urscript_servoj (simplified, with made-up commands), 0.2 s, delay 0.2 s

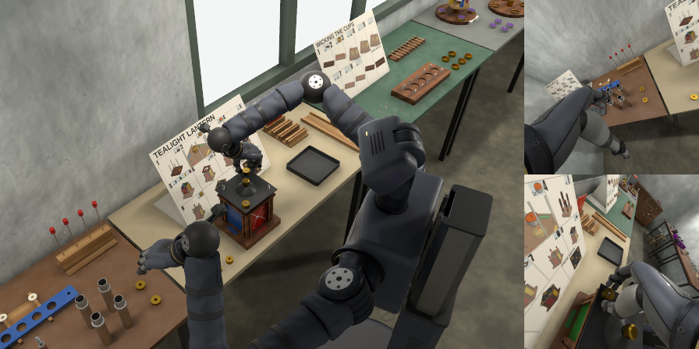R joints 116 15 -124 82 111 -106 165, 529 -171 190, 0 0 -100, -36 -93 0, 27, tips 15 26 125, 23 68 125, 6 68 125, -10 40 66, -21 39 60. L joints 67 63 -18 120 76 -113 38, 442 344 347, 0 0 -100, -100 0 0, 96, tips 15 12 123, 21 -106 124, 4 -106 125, -13 -107 122, -28 -104 102. Torso joints 607. Base. Camera -26 826 1287, 32 -64 -70, -90 -45 0
right: servoj([2.0269, 0.2665, -2.1591, 1.4316, 1.9406, -1.8528, 2.8839])
right: rq_move(183)
right: set_thumb([0.015, 0.026, 0.125])
right: set_index([0.023, 0.068, 0.125])
right: set_middle([0.006, 0.068, 0.125])
right: set_ring([-0.010, 0.040, 0.066])
right: set_little([-0.021, 0.039, 0.060])
left: servoj([1.1611, 1.1082, -0.3098, 2.0866, 1.3260, -1.9758, 0.6556])
left: rq_move(0)
left: set_thumb([0.015, 0.012, 0.123])
left: set_index([0.021, -0.106, 0.124])
left: set_middle([0.004, -0.106, 0.125])
left: set_ring([-0.013, -0.107, 0.122])
left: set_little([-0.028, -0.104, 0.102])
set_torso([0.607])
set_base([0.000, 0.000, 0.0000])

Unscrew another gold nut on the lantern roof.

right: servoj([2.0274, 0.2691, -2.1589, 1.4360, 1.9341, -1.8507, 2.8766])
right: rq_move(203)
right: set_thumb([0.015, 0.032, 0.125])
right: set_index([0.023, 0.063, 0.125])
right: set_middle([0.007, 0.064, 0.125])
right: set_ring([-0.010, 0.041, 0.065])
set_base([0.000, 0.000, -0.0002])
